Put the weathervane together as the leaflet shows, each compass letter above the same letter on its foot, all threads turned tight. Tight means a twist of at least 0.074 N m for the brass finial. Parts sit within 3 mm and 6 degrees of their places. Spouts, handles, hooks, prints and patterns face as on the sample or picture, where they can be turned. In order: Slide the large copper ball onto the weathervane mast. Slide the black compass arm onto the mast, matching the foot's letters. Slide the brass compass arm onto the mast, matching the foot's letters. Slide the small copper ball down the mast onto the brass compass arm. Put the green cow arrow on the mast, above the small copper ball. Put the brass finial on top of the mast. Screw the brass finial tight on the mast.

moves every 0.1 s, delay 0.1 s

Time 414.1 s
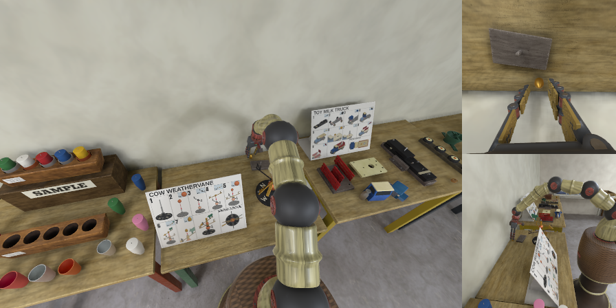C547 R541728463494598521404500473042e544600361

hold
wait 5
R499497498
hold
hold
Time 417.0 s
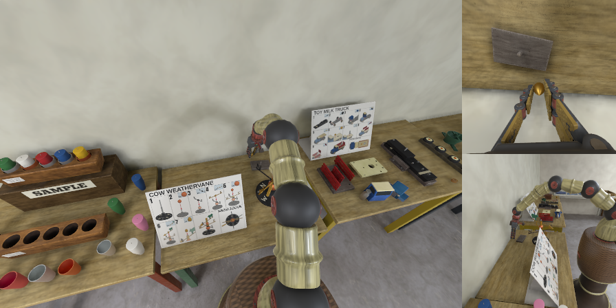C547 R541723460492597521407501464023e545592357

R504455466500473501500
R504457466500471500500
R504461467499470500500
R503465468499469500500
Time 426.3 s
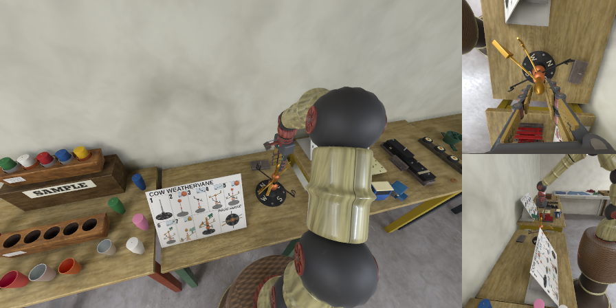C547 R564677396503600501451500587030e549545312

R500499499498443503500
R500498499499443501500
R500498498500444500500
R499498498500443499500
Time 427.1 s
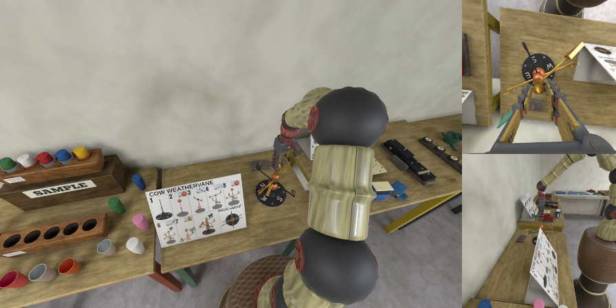C547 R564677396500600499411499455030e550545313

R499498498501443499500
R499499498501443500500
R499499498500444500500
R500498499500444500500
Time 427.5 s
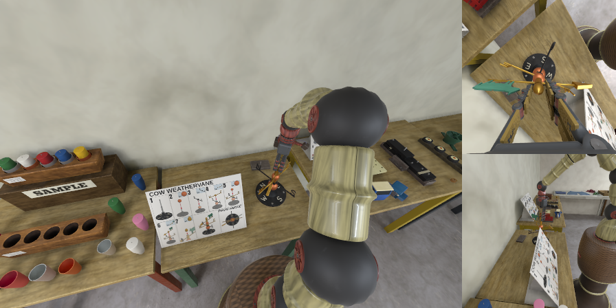C547 R564677396500600500482500402030e550545313

R500498499500443500500
R500498499500443500500
R499498499501443499500
R499498499501444500488
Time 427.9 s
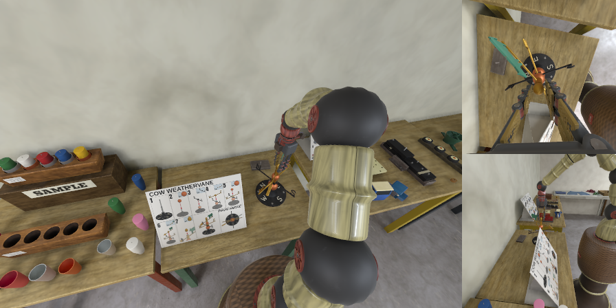C547 R564677396500600500550500414030e550545312

R499498498500451500500
R500499499500461500500
R500499499500477500500
R499499499500491500500
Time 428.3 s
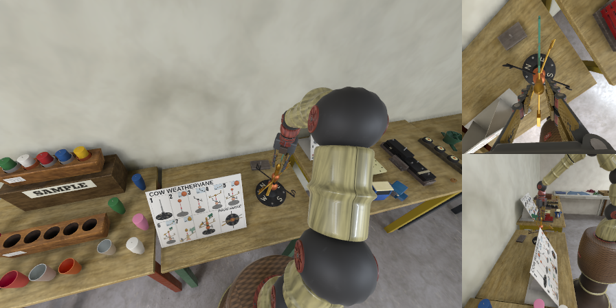C547 R564677396500600500593500463029e550545312

R499498498
hold
hold
hold
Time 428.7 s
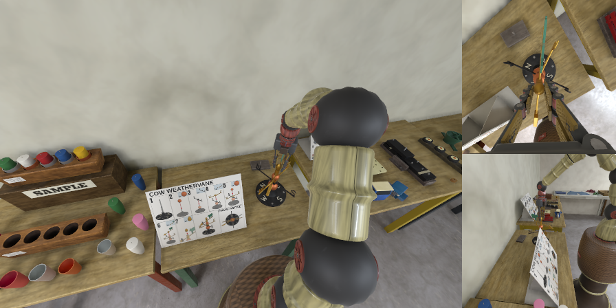C547 R564677396500600500593500464024e550545312

R500498498500514500500
R500498498500530500500
R500498498500544500500
R500498498500553500500
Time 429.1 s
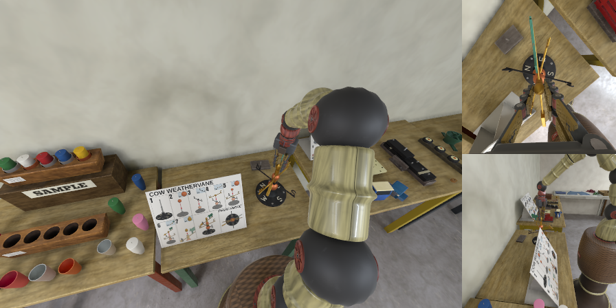C547 R564677396500600500580500441024e550545312

R500498498500557500500
R500498498500558500500
R500498498500559500500
R500498498500559500500
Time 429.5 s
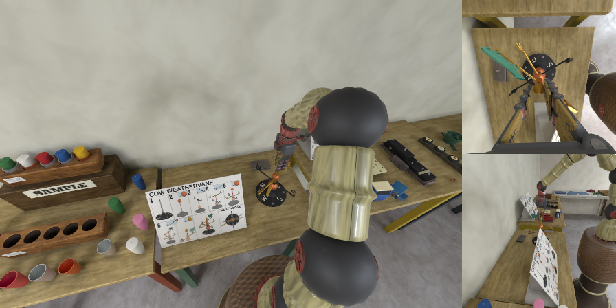C547 R564677396500600500513500401024e550545312

R500498498500558500500
R500498498500558500500
R500498498500559500500
R499498498500559501500
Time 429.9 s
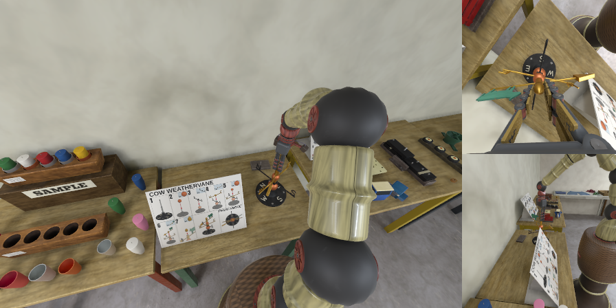C547 R564677396501600500428500430024e550546312

R499498498500558501500
R499498498500558500500
R499498498499558500500
R499498498500558501500
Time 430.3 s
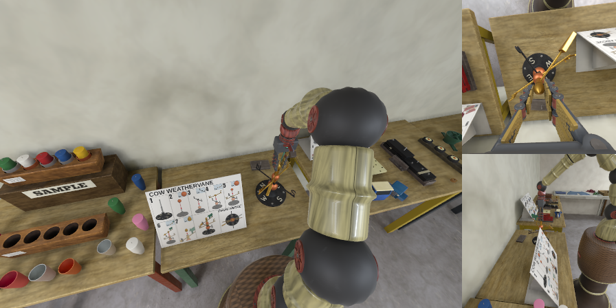C547 R564677396500600500400500496024e550546312

R499498498500558501500
R499498498500558501500
R499498498500558501500
R499498498500558501500
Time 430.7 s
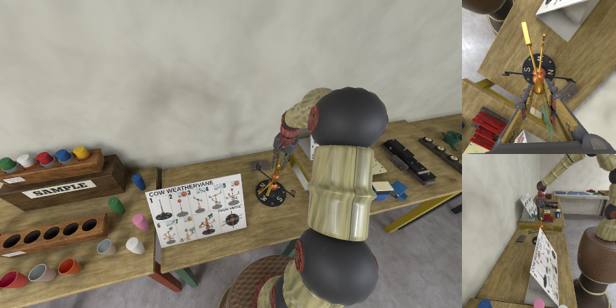C547 R564677396500600500430500571024e550546312

R499498498500557500500
R499498498500557500500
R499498498500558500500
R499498498500558501500
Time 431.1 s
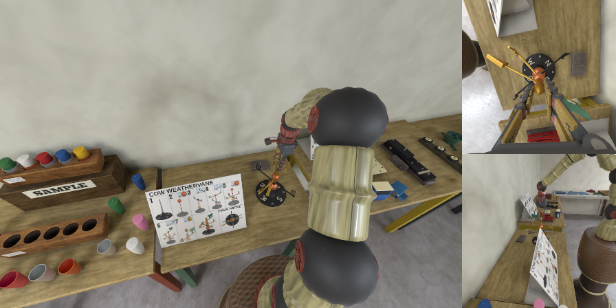C547 R564677396500600500505500600023e550546312

R499498498500558501500
R499498498500558500500
R499498498500557500500
R500498498500556500510
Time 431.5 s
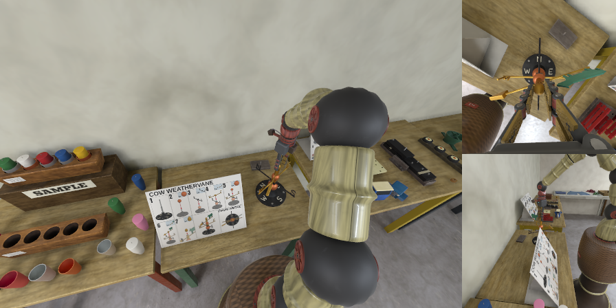C547 R564677396500600500583500556023e550545312

R500498498500549500507
R500498498500539500500
R500498498500522500500
R500498498500508500500
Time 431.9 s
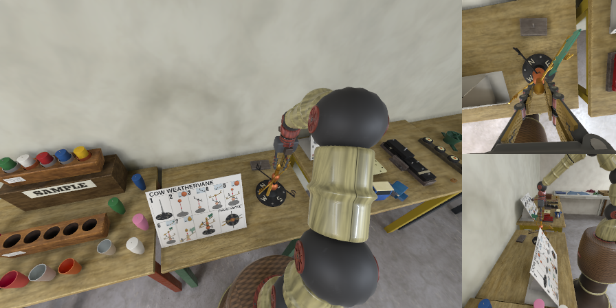C547 R564677396500600501600500505027e550545312

hold
R499498500500500500500
hold
hold
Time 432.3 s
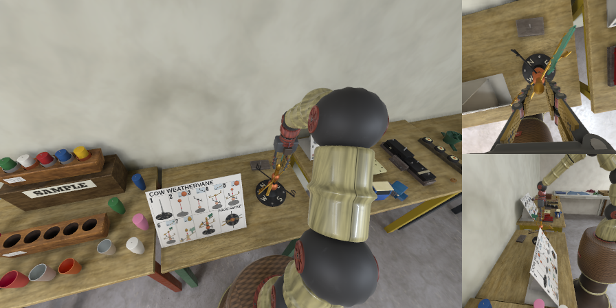C547 R564677396500600500600500502031e550545312

hold
R499498498500486500500
R499498498500470500500
R500499499500456500500
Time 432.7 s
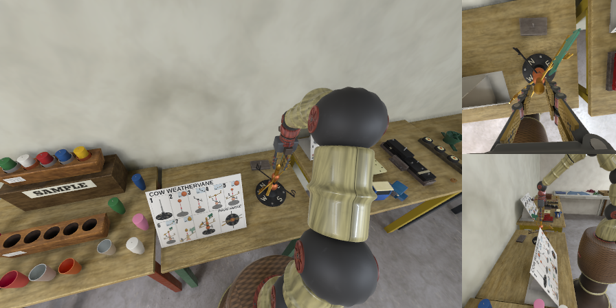C547 R564677396500600500599500515031e550545312

R500499499500447500500
R500499499500443500500
R499498499501442500500
R499498498501443500500
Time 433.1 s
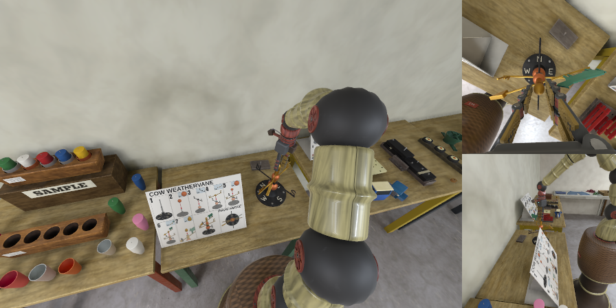C547 R564677396500600500562500579031e550546312

R500498498500443499500
R500498498500442499500
R499498499500442500500
R499498499500442500500
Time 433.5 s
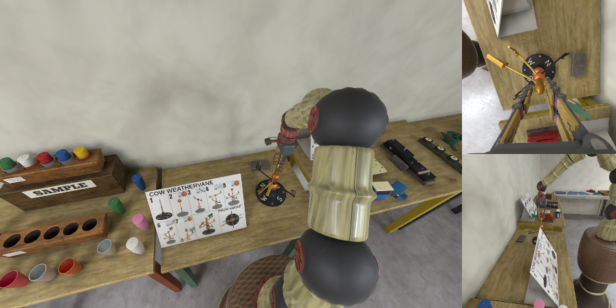C547 R564677396500600500474500596031e550546312

R500498499500442500500
R500498498500442500500
R500499498500443500500
R499499498500443500500
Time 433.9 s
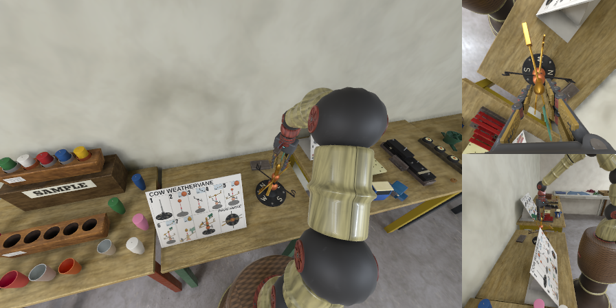C547 R564677396499600499416500555031e550546312

R499499499500442500500
R499498499501442500500
R500498499501442499500
R500498498501442499500
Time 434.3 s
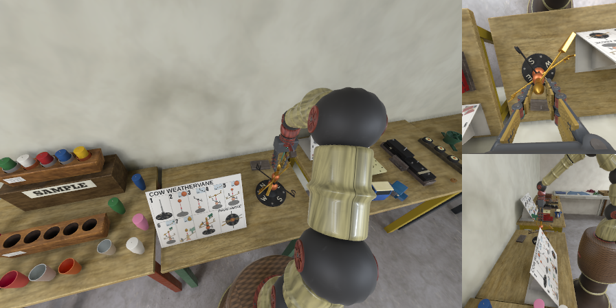C547 R564677396500600500406500465031e550546312

R499498498500443500500
R499498499500443500500
R500498500500442500500
R500498499500442499500
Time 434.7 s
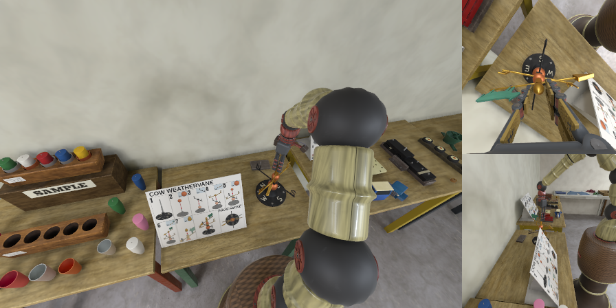C547 R564677396500600500452500412031e550546313

R499498498500442499500
R499498498501442500500
R499499498501443500500
R500499499500443500500
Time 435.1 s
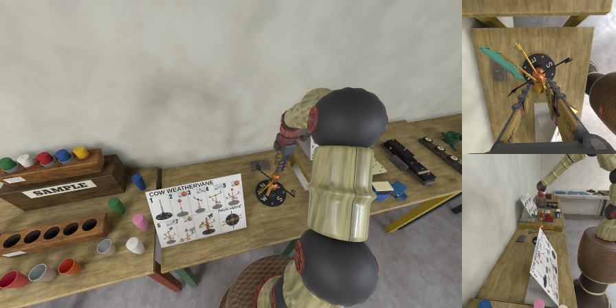C547 R564677396500600500533500406031e550546312

R499498499500444500488
R500498500500451500500
R500498499500461500500
R500498498500477500500
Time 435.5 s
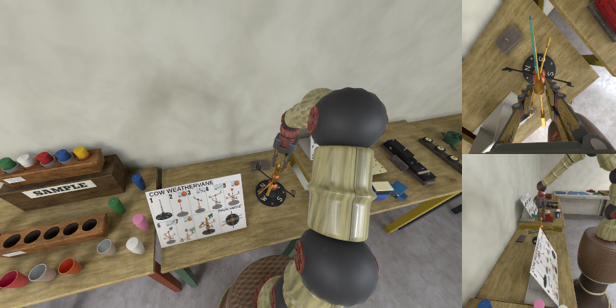C547 R564677396500600500591500458030e550546312

R499498498
hold
hold
hold
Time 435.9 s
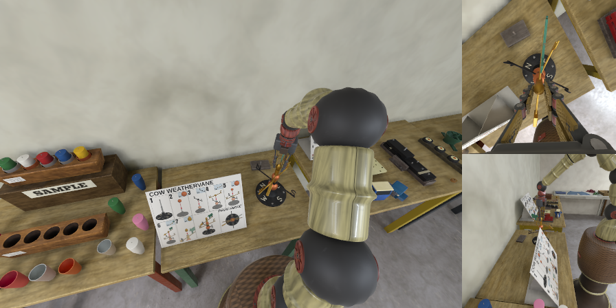C547 R564677396500600500594500465024e550546312

hold
R500498498500514500500
R500498498500530500500
R500498498500544500500
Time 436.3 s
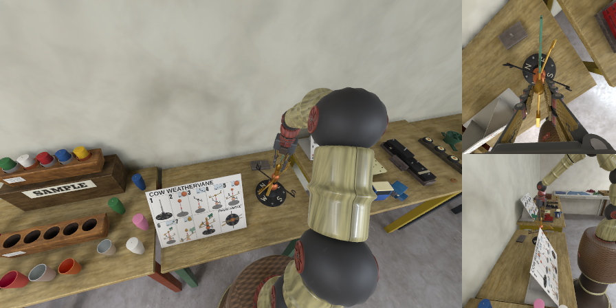C547 R564677396500600500588500453023e550546312

R500498498500553500500
R500498498500558500500
R500498498500558500500
R500498498500558500500
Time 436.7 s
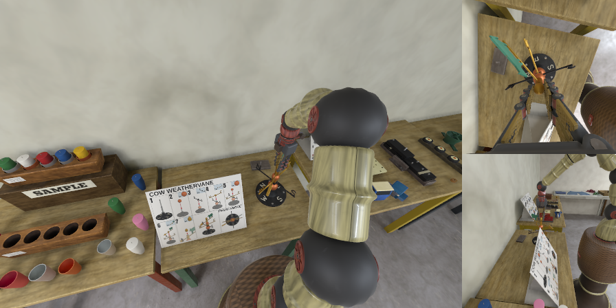C547 R564677396500600500533500406023e550546312

R500498498500558500500
R500498498500559500500
R500498498500559500500
R500498498500558500500
